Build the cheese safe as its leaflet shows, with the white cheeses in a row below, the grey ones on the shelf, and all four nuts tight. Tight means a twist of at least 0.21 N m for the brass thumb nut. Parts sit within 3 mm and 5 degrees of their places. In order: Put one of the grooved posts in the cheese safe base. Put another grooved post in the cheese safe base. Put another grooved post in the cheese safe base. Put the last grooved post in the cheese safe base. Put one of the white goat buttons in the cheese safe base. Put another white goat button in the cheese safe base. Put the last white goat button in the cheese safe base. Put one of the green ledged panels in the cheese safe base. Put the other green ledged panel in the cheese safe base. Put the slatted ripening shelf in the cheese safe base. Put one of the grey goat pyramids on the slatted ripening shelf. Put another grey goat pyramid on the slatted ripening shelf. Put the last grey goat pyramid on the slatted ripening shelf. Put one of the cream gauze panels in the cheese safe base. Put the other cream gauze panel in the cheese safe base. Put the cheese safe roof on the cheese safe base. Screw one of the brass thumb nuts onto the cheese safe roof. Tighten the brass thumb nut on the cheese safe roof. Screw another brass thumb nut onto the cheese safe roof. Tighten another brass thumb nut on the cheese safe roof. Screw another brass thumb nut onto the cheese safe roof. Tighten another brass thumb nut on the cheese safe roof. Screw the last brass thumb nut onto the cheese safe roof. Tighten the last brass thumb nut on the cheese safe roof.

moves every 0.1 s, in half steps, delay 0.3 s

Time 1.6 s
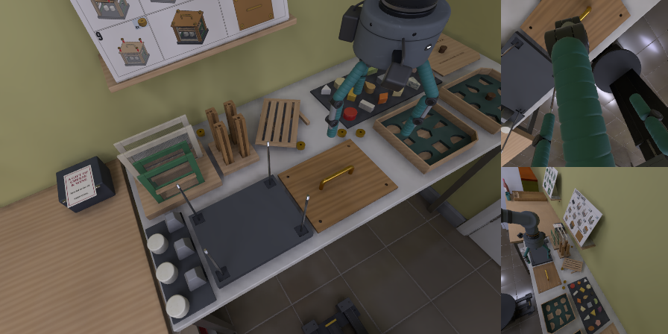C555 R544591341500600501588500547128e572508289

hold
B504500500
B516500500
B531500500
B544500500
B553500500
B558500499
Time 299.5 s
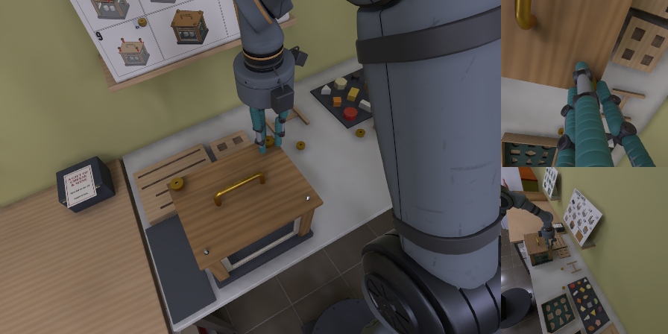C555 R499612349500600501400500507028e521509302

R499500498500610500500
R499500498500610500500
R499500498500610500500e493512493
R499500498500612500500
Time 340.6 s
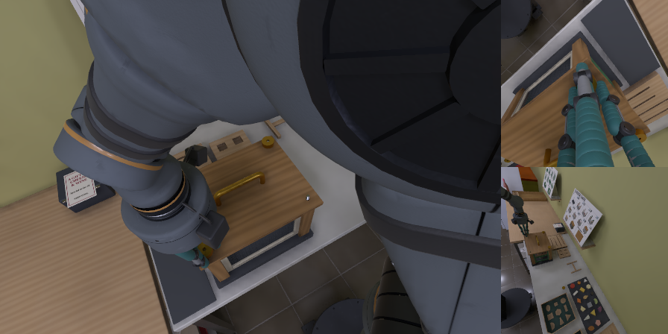C555 R469612289500600500412500452027e512503268

R500500500502608499500
R500500500500608500500
R500500500500610500500
R500500500500610500500e495506484
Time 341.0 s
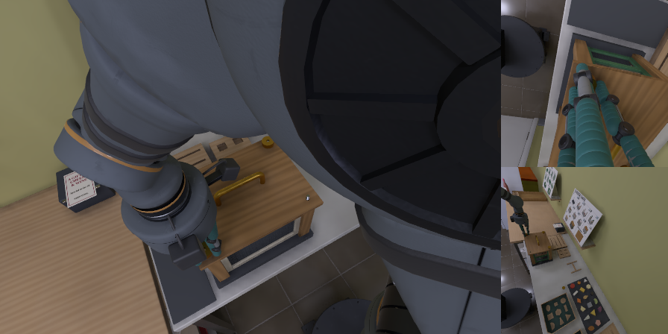C555 R469612289500600500402500517026e511503267

R500500500502608499500
R501500497502608499500
R501500497500608500500
R501500497500610500500
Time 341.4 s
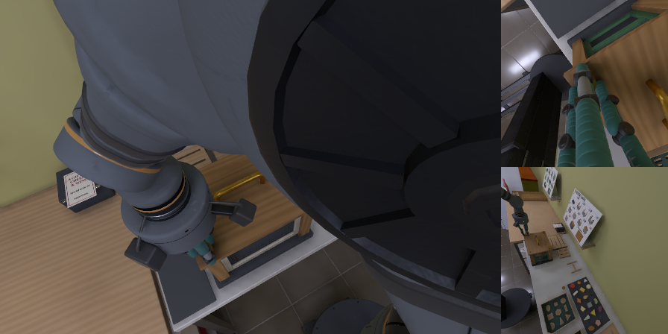C555 R469612289500600500445500584026e511504264

R501500497500608500500
R501500497500610500500
R501500497500610500500
R501500497500606500500
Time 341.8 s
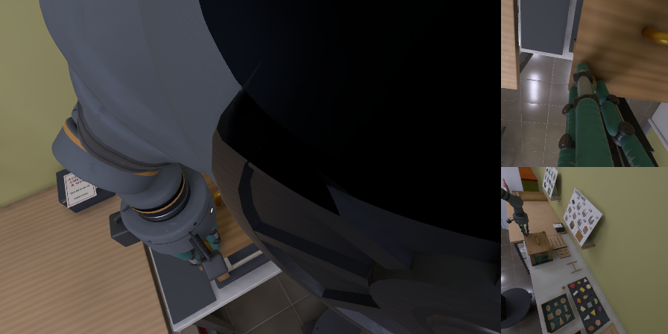C555 R469613289500600500523500597026e510505262

R501500497500606500500
R501500497500606500500
R499500496500608500500e500510488
R499500496500608500500
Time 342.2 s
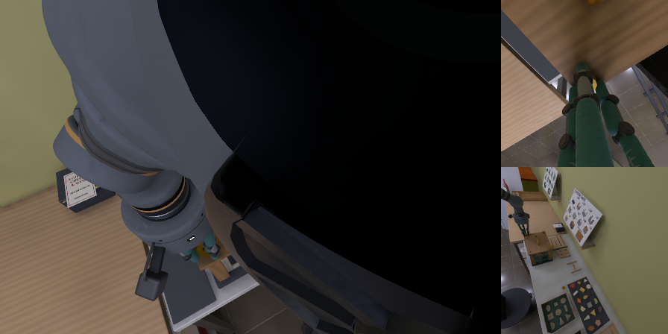C555 R469613289500600500586500551026e510506261

R498500497502610499500
R498500497499608498500
R498500497500608500500
R498500497500610500500
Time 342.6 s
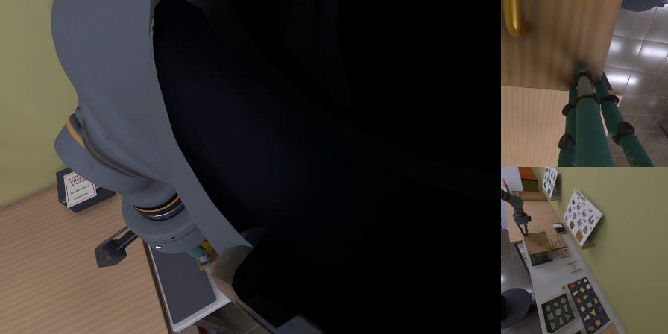C555 R469613289499600500596501473026e510507259

R498500497500608500500
R498500497502608499500
R498500497502608499500
R498500497500610500500
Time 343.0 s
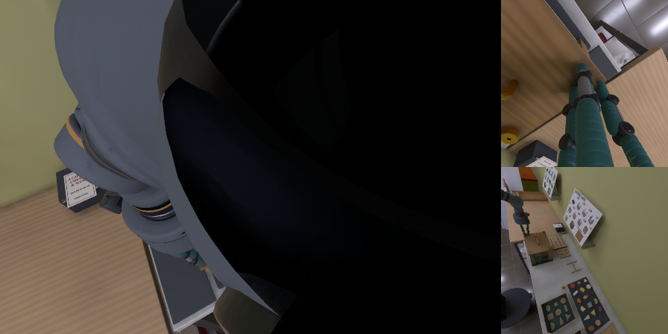C555 R470613289500600500546500411026e510508259

R498500497500602500500
R498500497500562500500e499508496
R498500497500522500500
hold
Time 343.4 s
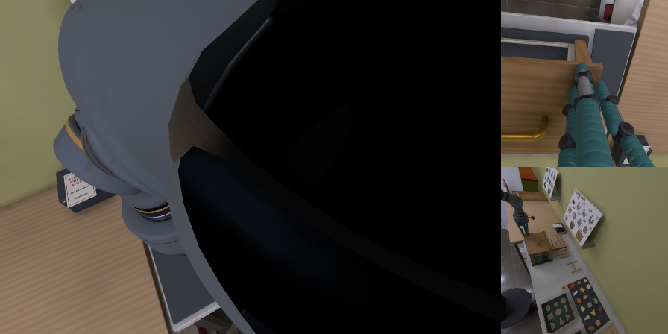C555 R470613289500600500467500406026e511509258

hold
R498500497500500500515
R498500497500500500509
hold
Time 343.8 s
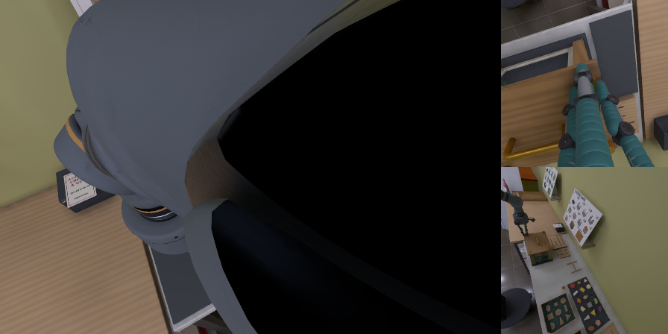C555 R470613289500600500442500418026e511510257

R498500501500498500500
R499500503500492500500
R501500502500456500500
R500500500500416500500
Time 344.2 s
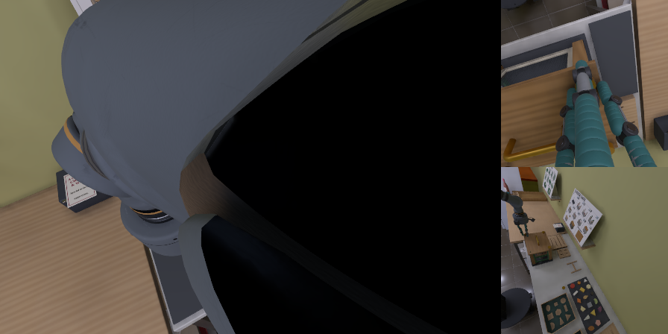C555 R469613288500600500442500419035e511510257

R499500498500396500500
R500500500498392501500
R500500500498392501500
R501500502500394500500
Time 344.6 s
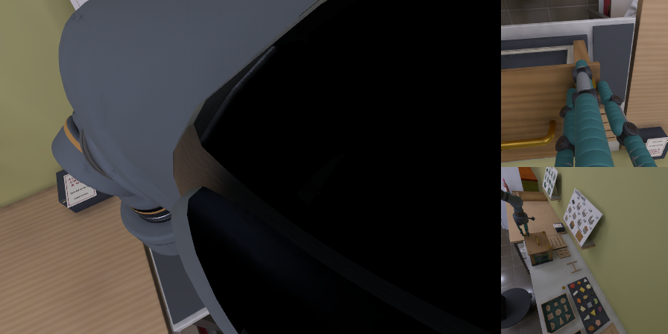C555 R469613289500600500471500404035e510509258

R500500500500392500500e500500500
R500500500498392501500
R500500500498394501500
R500500500500394500500
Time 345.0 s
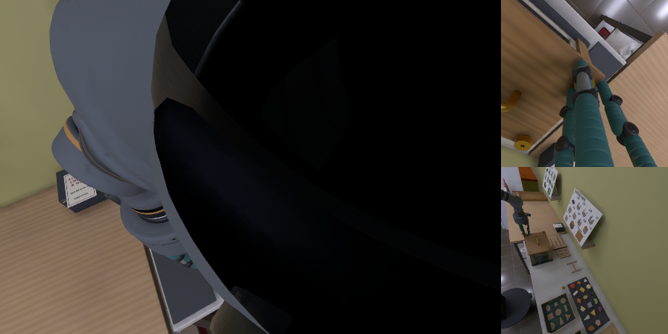C555 R469613289500600500548500412035e510508259

R500500500500392500500
R500500500500392500500
R500500500498394501500
R501500502497394499500
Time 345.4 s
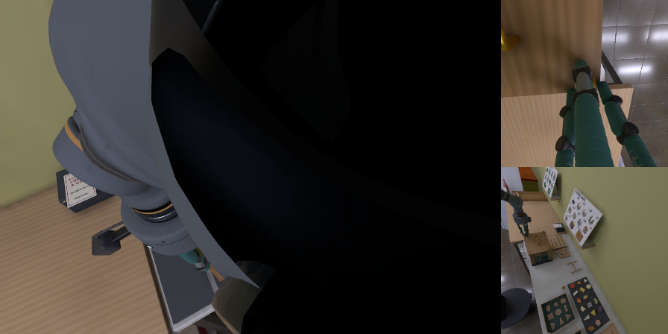C555 R469613289500600500596500474035e510507259

R501500502499394498500
R500500500500402500500
R499500498498440501500
R500500500
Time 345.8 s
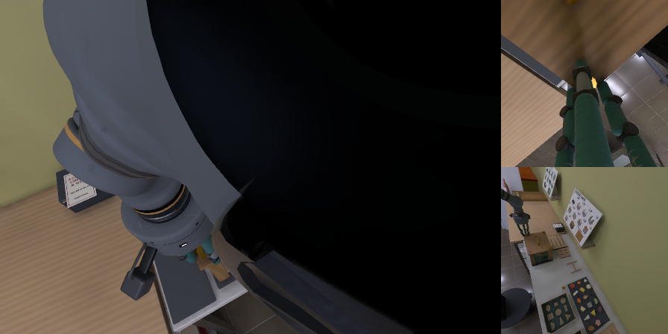C555 R469613289500600500586500551035e510506261

R500500500500498500500
hold
R500500500500502500465
R500500500500508500500e498504494
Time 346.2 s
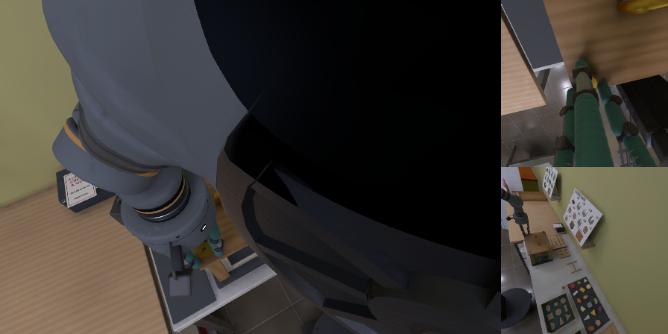C555 R469613289500600500554500584035e510505262

R500500500500516500500
R501500497500532500500
R501500497500552500500
R501500497500570500500
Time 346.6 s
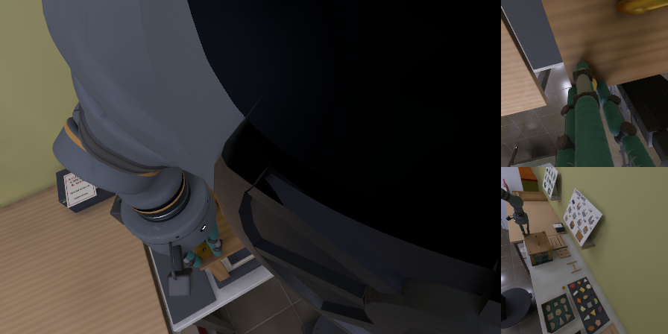C555 R469613289500600500556500583027e510505262

R501500497500582500500
R501500497500588500500
R501500497500588500500
R501500497500588500500
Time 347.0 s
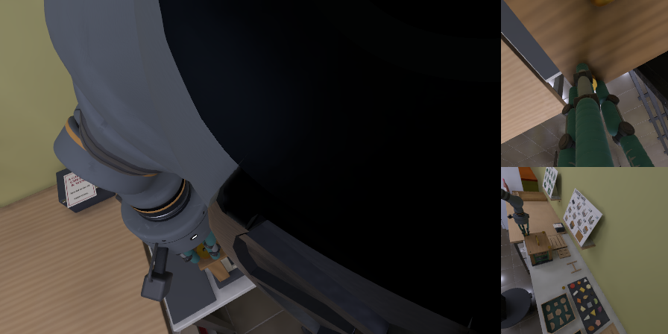C555 R469613289500600500581500558026e510506261

R501500497499588498500
R501500497499588498500
R499500496502588499500
R499500496502588499500
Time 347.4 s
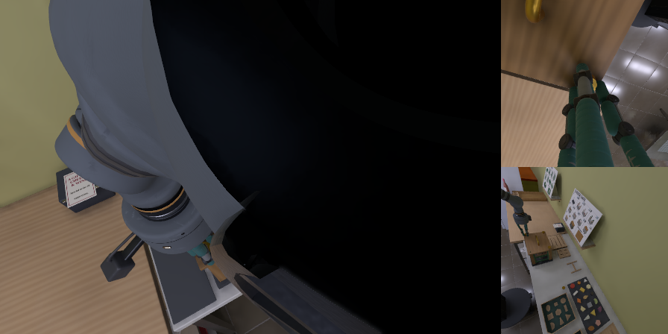C555 R469613289499600500600501497026e510507260

R499500496500590500500
R498500497499590498500e500510493
R498500497499584498500
R498500497500554500500
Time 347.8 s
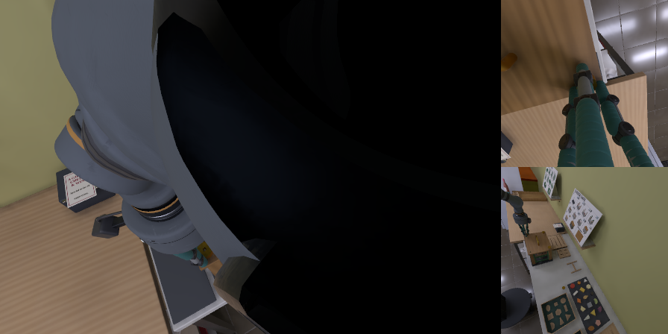C555 R469613289500600500578501437026e510507259

hold
R498500497
R498500497500504500500
hold
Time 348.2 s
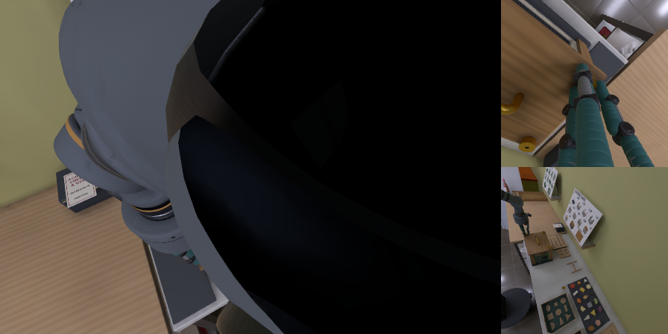C555 R470613289500600500534500406026e510509259

hold
R498500497500502500514
hold
hold
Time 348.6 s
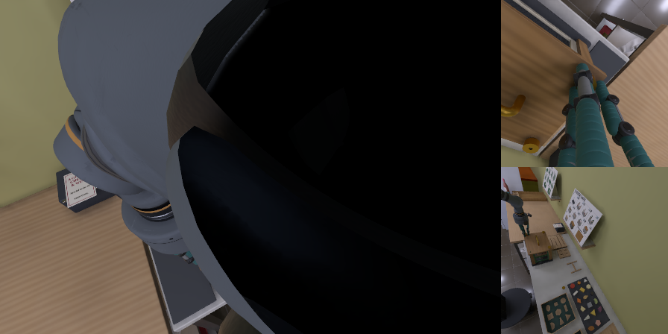C555 R470613289500600500532500405026e510509258

R499500498
hold
hold
hold
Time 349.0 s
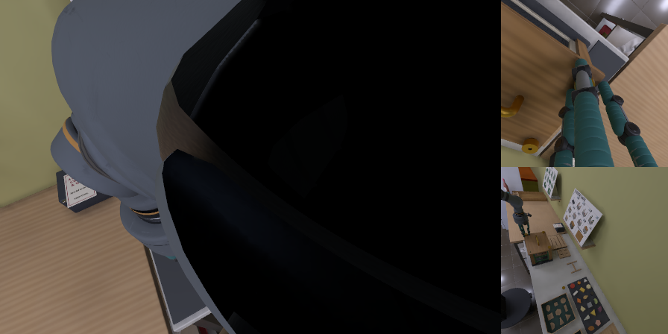C555 R469613288500600500531500405040e510509258

R500492500
R501484502
R508468509500496500500
R519458519500490500500
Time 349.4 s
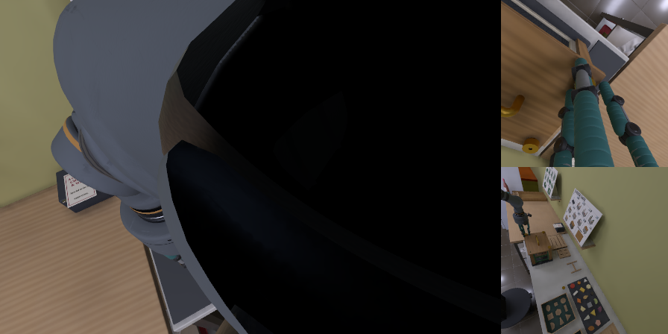C555 R469613288500600500531500405040e510509258

R537454538500484500500
R554458553498478501500
R564462566497472499500
R570466571499470498500
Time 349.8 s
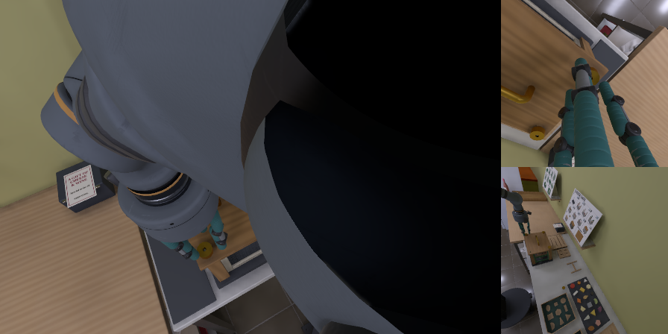C555 R472605291500600501536501407040e513506258

R571472573499470498500
R572480575500468500500
R574490576500468500500
R575496578499470498500
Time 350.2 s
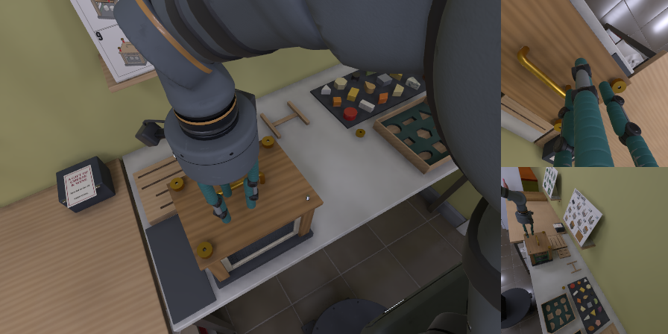C555 R486597306499600500554500416040e521503262

R575500578499470498500
R574502576502468499500
R575500575502468499500
R575500575500470500500
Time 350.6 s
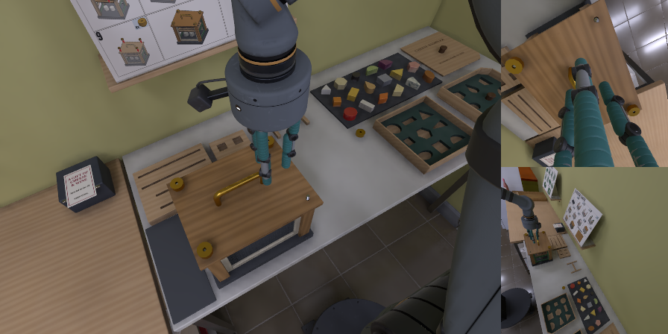C555 R502595322499600500572500431040e526501271

R574504576500470500500e518512557
R574512576502468499500
R570522571502468499500
R570532571502470499500
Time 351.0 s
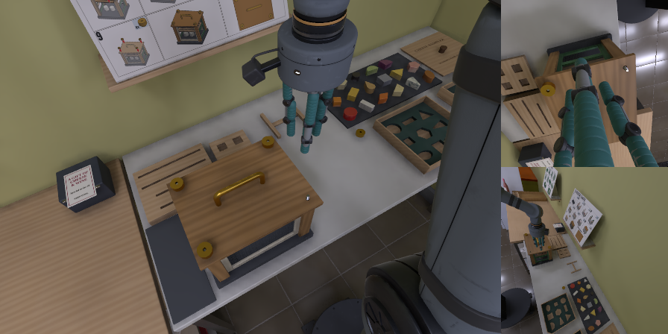C555 R519595338499600499586500449040e531502282

R569540572502470499500
R567544571501468502500
R566546569501468502500
R568546568503470501500
